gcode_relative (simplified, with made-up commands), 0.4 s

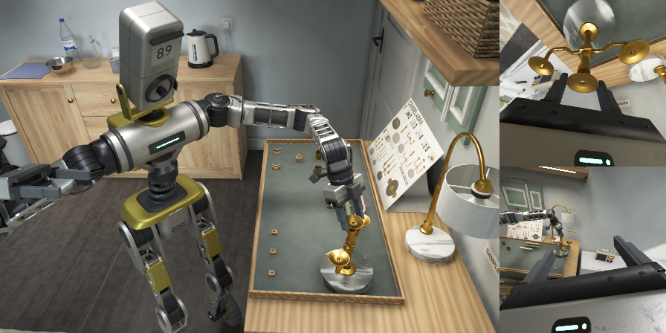R 260 -298 521, 69 72 -7, 69 -63 36, 110. L 568 284 243, 41 -1 -91, 2 100 0, 55. Base. Camera 992 -391 983, -64 50 -58, 64 76 -6

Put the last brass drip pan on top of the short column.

T2 G91 G1 X-1.7 Y-0.5 Z-8.3 A0.0 B0.0 C0.2 S44.7
